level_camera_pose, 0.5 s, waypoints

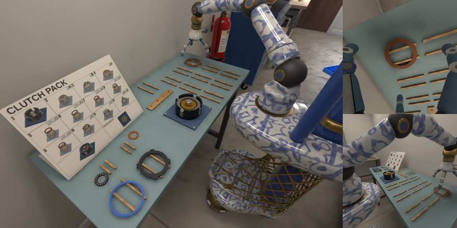R 147 517 1140, -1 100 5, 10 5 -99, 142, tips 0 -96 138, 84 49 137, -84 49 137. Base. Camera 604, 0 69 72, 100 0 0
R537629535499600505510505401142t500500500i500500500m500500500 B500500500

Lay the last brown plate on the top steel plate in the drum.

R536637544498599510517510402142t500515507i480488510m519489509
